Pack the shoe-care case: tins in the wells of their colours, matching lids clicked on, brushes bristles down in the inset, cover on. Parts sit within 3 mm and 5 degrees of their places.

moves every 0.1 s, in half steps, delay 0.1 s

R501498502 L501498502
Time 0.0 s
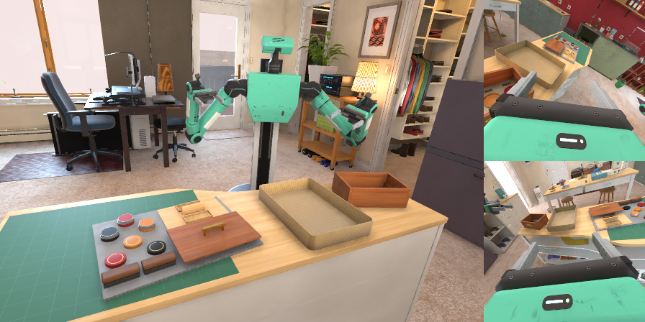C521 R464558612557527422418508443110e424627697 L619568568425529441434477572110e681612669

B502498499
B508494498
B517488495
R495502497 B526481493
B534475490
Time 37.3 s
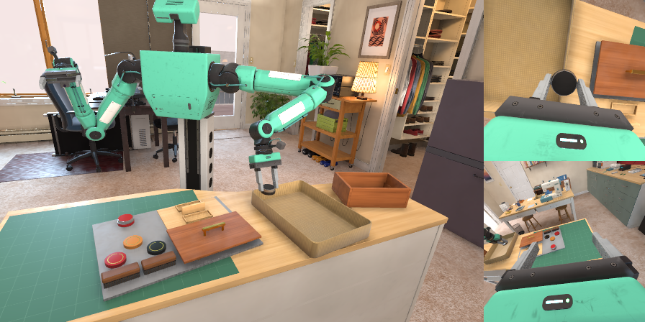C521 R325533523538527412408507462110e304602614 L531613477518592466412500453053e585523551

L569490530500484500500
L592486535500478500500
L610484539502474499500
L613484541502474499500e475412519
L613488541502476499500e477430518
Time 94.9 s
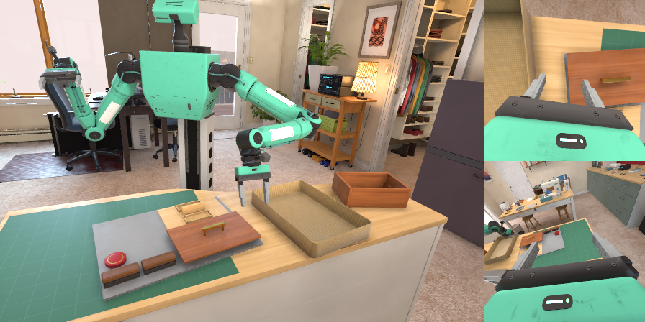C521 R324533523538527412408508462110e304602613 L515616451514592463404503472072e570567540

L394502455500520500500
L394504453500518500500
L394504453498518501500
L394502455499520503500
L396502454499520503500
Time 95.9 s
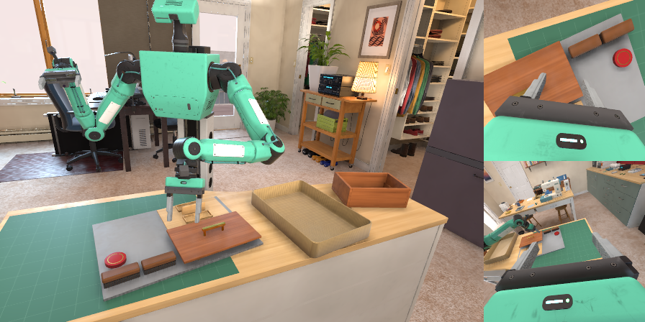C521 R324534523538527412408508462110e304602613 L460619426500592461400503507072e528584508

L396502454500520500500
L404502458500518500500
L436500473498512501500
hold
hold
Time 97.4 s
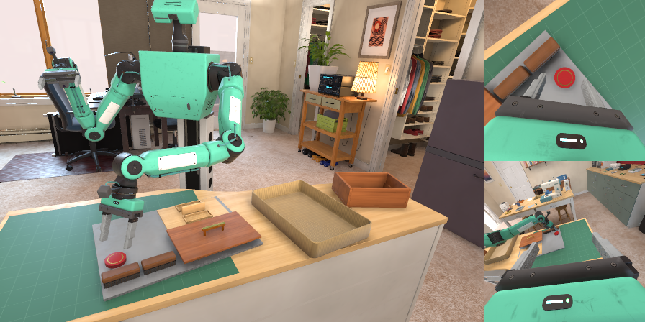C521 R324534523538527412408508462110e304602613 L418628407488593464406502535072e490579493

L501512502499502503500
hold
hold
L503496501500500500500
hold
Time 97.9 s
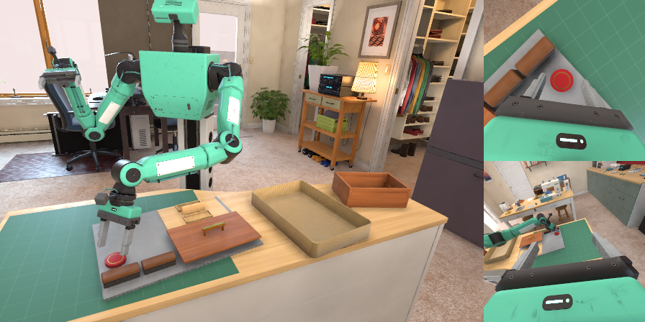C521 R324534523538527412408508462110e304602613 L417631407486592464407501538072e488579494

hold
hold
hold
L504498501
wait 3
L504510501
L506522498
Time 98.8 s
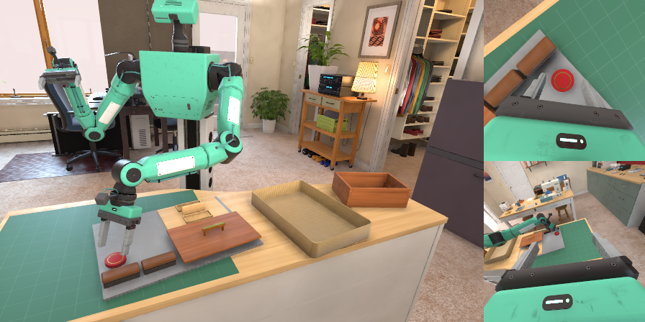C521 R324534523538527412408508462110e304602613 L418631407487592464407501538072e489579494

L504534499
L503534501
L503528501
L504518501
hold
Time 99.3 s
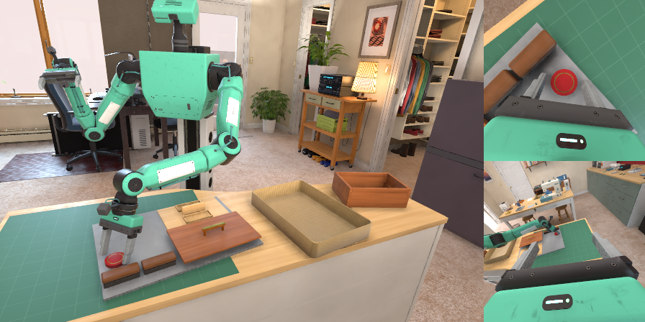C521 R324534523538527412408508462110e304602613 L418639406487592464407501538072e487581495

hold
hold
L503498501500500500472
hold
hold
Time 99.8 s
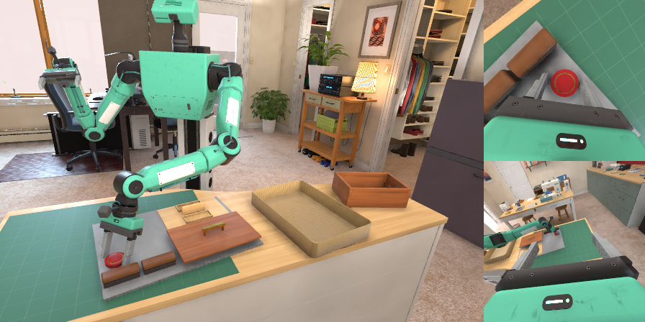C521 R324534523538527412408508462110e304602613 L418640406487592464407501538066e487581495

hold
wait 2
L506482504
L518466511501496502500
L549458526499486503500
L579464541500476500500e578522525
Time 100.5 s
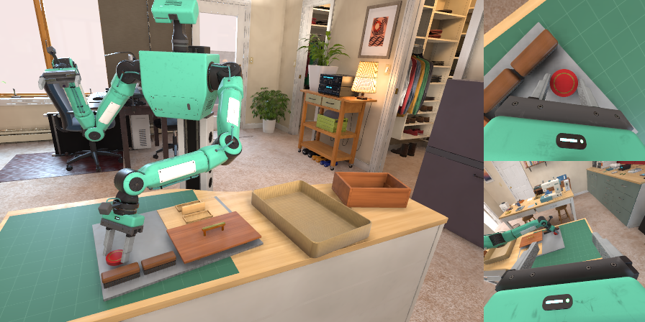C521 R324534523538527412408508462110e304602613 L419637407487592464407501537055e490581495

L599468549500472500500
L602472553500470500500
L604476554500468500500
L604476554502468499500
L604476552502470499500
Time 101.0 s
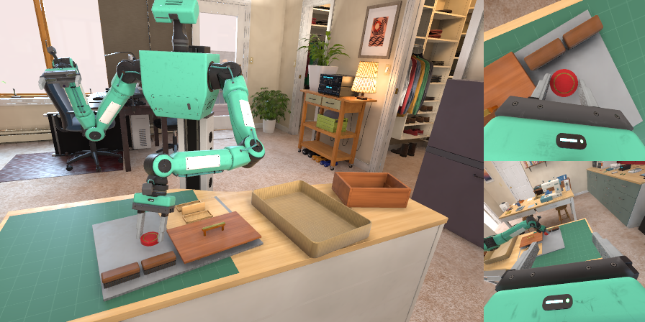C521 R324534523538527412408508462110e304602614 L440629418495592461401501516055e513586503

L604474554502470499500
L604474554500468500500
L604474554500468500500
L605476556500468500500
L605476556502468499500
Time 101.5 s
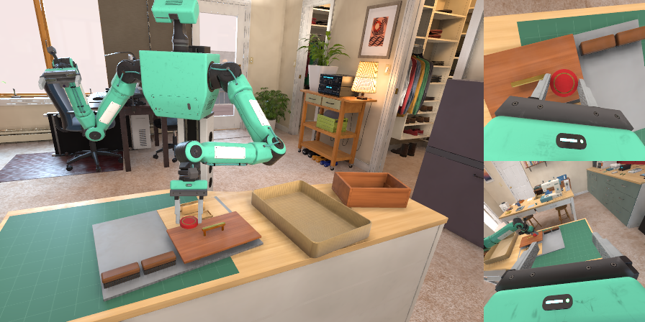C521 R324534523538527412408508462110e304602613 L469622433507592461401501486055e534586514

L604476554502468499500
L604474554502470499500
L605474556500468500500e569476555
L603474556500468500500
L603476556500468500500
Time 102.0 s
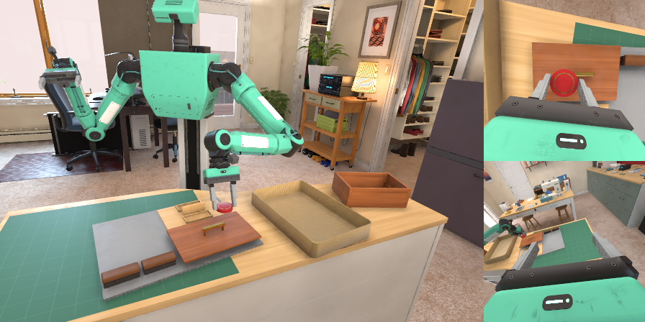C521 R324533523538527412408508462110e304602613 L495616447517592464409501459055e554581528

L605476556502470499500
L602476555502470499500
L603474556502468499500
L601474557500468500500
L599476556499470498500
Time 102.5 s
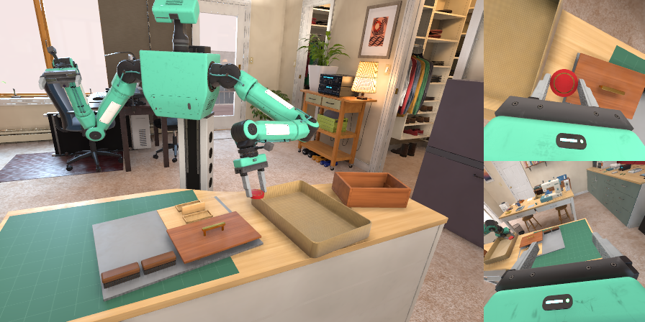C521 R324533523538527412408508462110e304602613 L521609462526592470424501436055e572567544

L573480543501478497500
L547486529502486499500
L534492520500490500500
L533492518500490500500e520420510
L530490520500490500500e513382489
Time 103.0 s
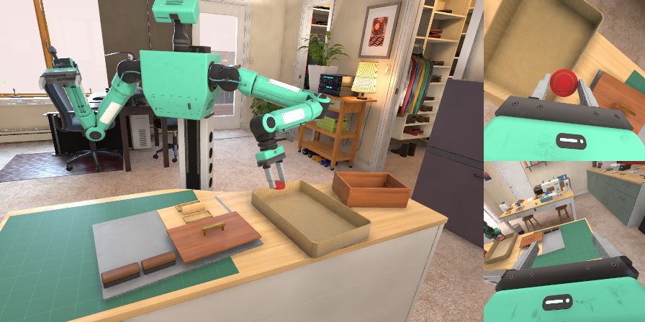C521 R324534523538527412408508462110e304602613 L539605471532592475436501423055e583545554

L530490520500490500500e502326468
L544492530502488499500e484296463
L566490541503482501500
L586486549501476502500
L597492556500476500500
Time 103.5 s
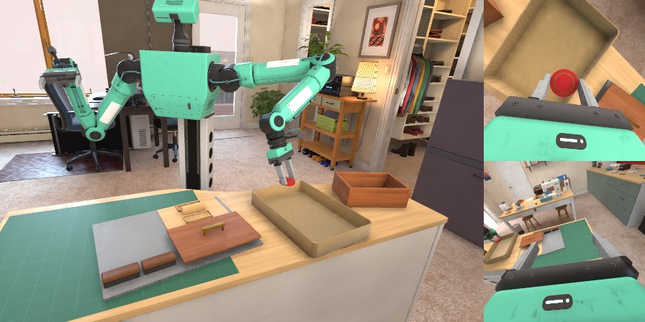C521 R324534523538527412408508462110e305602613 L549603477534592479445502416055e582503549

L600502560500478500500
L601510557500478500500
L601514557500480500500
L599516558501482497500
L599518558501482497500e491476509
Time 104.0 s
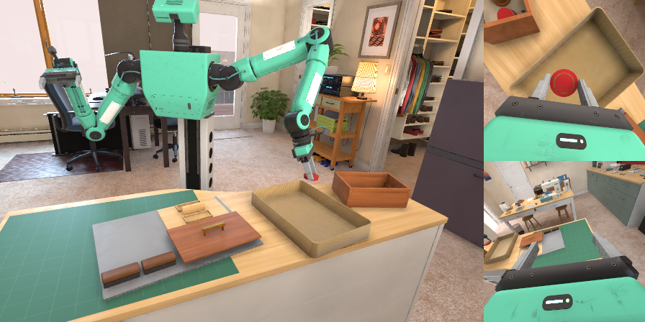C521 R325533523538527412408508462110e304602613 L575604492537592486463501407055e577483556

L597518556500482500500e493484504
L599518558500482500500e495490504
L599518558500480500500
L599518558502480499500
L599516558500482500500
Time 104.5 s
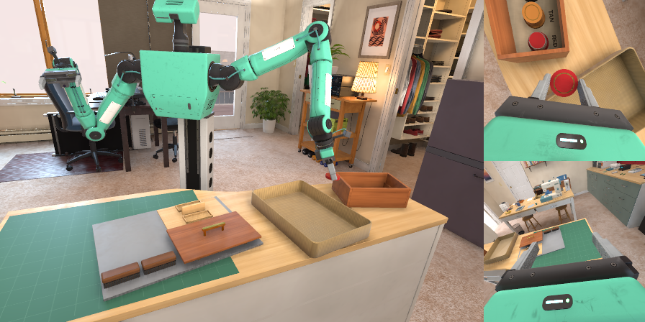C521 R325534523538527412408508462110e304602613 L601609507539592492479501402055e575479558

L595516557499482498500
L587516553499484498500
L573514543502486499500
L552508531502490499500
L530502520
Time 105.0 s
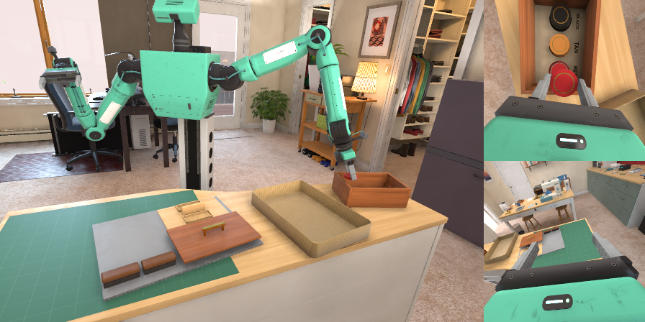C521 R325533523538527412408507462110e304602613 L625614520540592498494501400055e577482558

L511498509499498498500
hold
hold
hold
hold
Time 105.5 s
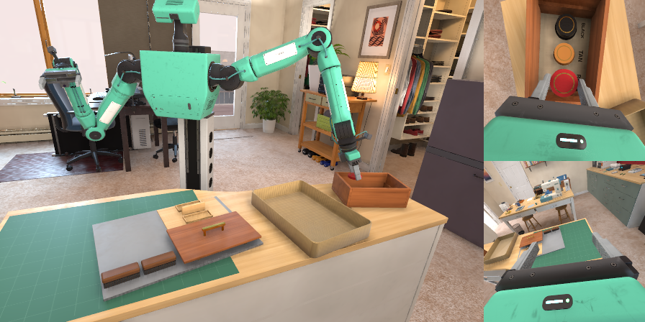C521 R325533523538527412408507462110e304602613 L629614522541591500497501400055e577483558

L496498501
hold
L496496501
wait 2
L499498503
L499504503498500501500
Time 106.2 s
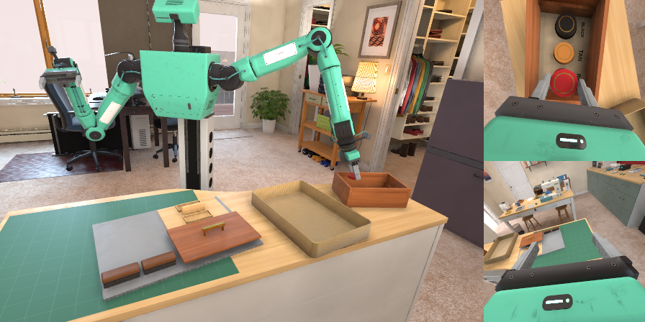C521 R325533523538527412408507462110e304602613 L628614522541591500497501400055e577483558

L501520502497500503500
L503538501
L501558502498500501500
L498568501
L498558501
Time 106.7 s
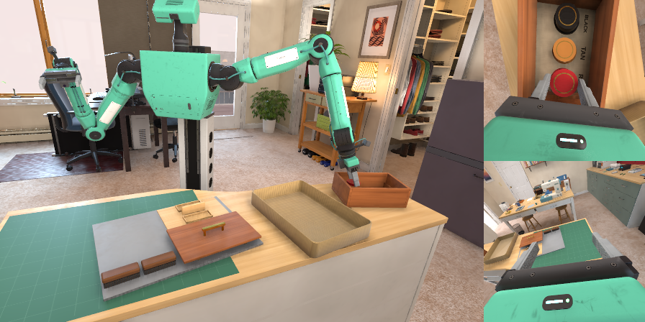C521 R325533523538527412408507462110e304602613 L629622522539592499497500400055e580489557

L498538501
L499522503
L499514503
L499510503
L498504501500500500510
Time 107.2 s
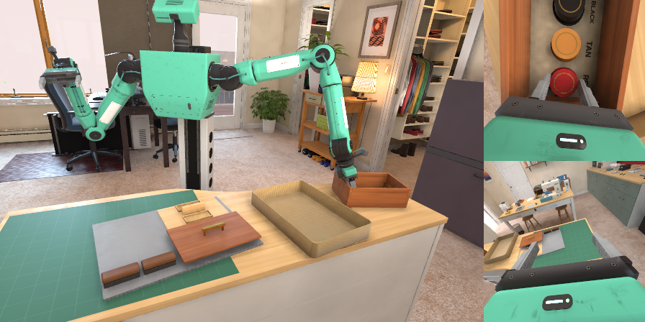C521 R325533523538527412408507462110e304602613 L629633522540592498497500400055e583499556

L498502501500500500509
hold
hold
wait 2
L499480503
L499466503
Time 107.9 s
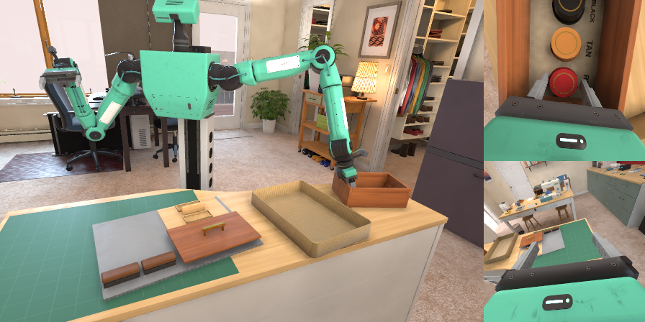C521 R325533523538527412408507462110e304602613 L629633522540592498497500400064e583500556

L503470501
L505488503498500501460
hold
L503500501500500500500
L500502500
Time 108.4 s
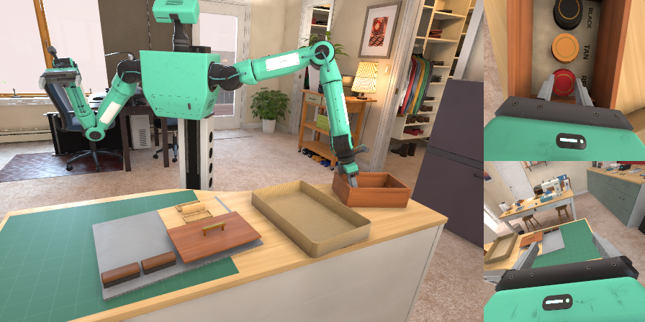C521 R325533523538527412408507462110e304602613 L629629522540592498497499400030e582496556

L498506501
L501512502
L503520501
L503526503
L503536503
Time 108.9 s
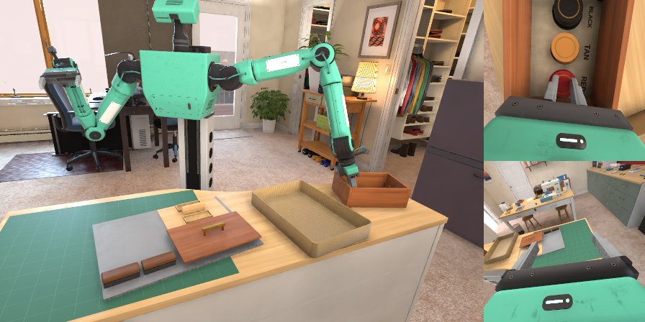C521 R324533523538527412408508462110e304602613 L630631522540592498497499400024e582498556

L503536503
hold
hold
L501510502
L497484503
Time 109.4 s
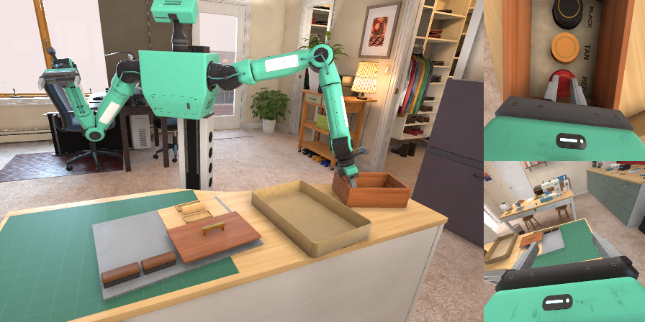C521 R323534523538527412408508462110e304602613 L630631522541591498497500400024e583499556

L497464503
L496442501e485450499
L492416501
L482400497500504500500
L454406490500510500500
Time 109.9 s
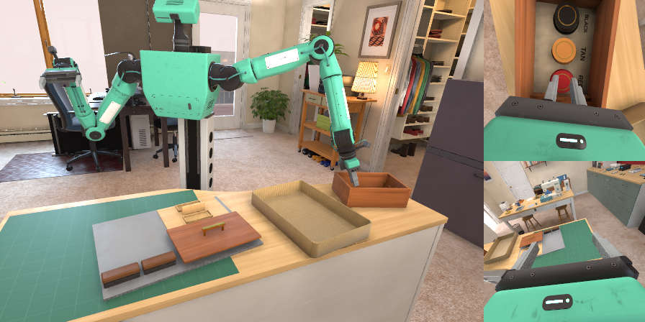C521 R325533523538527412408507462110e304602613 L629621522540592498497499400024e579488556

L422430482500516500540
L398462473500520500540
L387488470501522502540
L384502469501522502540
L384506469500522500533e506508506
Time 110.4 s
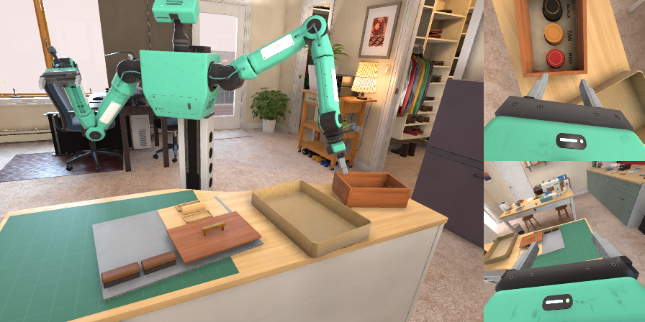C521 R324533523538527412408508462110e304602613 L612606517540592494484500401065e573473560

L384506469500522500500e508514499
L382504469500524500500e511522496
L387502470500524500500e515528495
L384504469501522502500e517538488
L387506470501522502500e520548483
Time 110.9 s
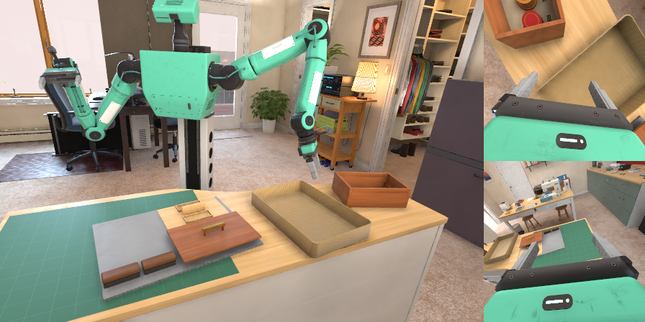C521 R324533523538527412408508462110e304602613 L579607507537592486463501407105e575478560

L385506471500522500500e523558480
L385504471498522501500e524572477
L387504470498522501500e526588477
L386504468500524500500
L384506469500524500500
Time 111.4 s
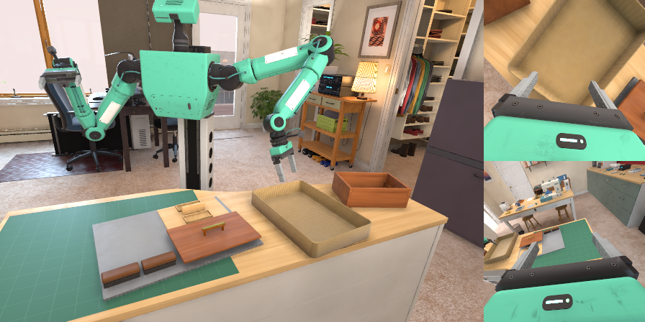C521 R324533523538527412408508462110e304602613 L549609499533592479445501416105e581494555

L384508469501522502500
L387508470498520501500
L387512470498518501500e473718477
L387516470500518500500e446696459
L384518467500518500500e425672445
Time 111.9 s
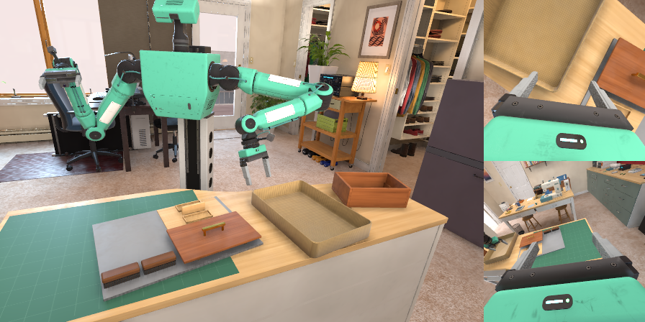C521 R325533523538527412408507462110e304602613 L520612490528592474430501428105e583542550

L382522469500516500500e413646440
L383524471500514500500e410610431
L386524473498514501500e416564418
L387524472498514501500e422532410
L390524473500514500500e422512406
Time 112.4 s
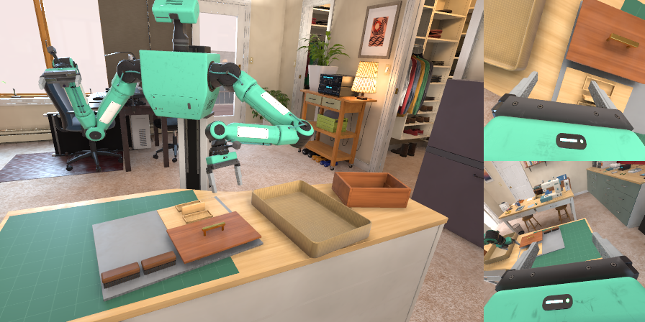C521 R324534523538527412408508462110e304602613 L490618482525592470421501439105e562575533

L396522473500512500500e424496409
L406520476500512500500e430484416
L432514485501508502500e450482439
L459508490501506502500e468492466
L482502497e485498488
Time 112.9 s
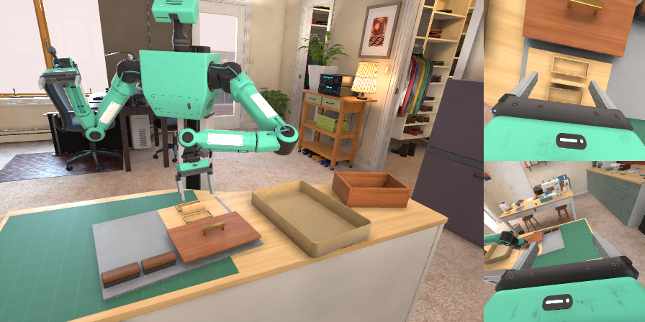C521 R324534523538527412408508462110e304602613 L465624475522592468415502447105e543574511

hold
hold
hold
hold
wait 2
L504500501
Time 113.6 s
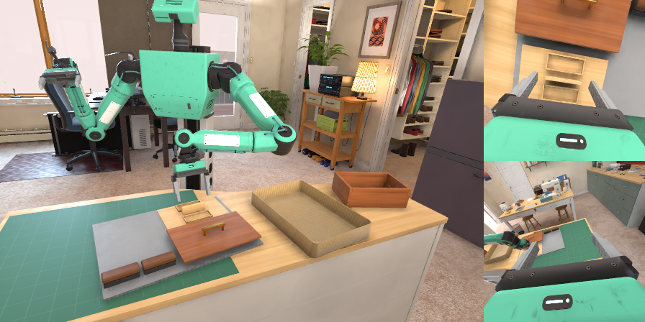C521 R324534523538527412408508462110e305602614 L462624474521592468414501448105e542574510

hold
hold
hold
L498514501
L498530501498500501500
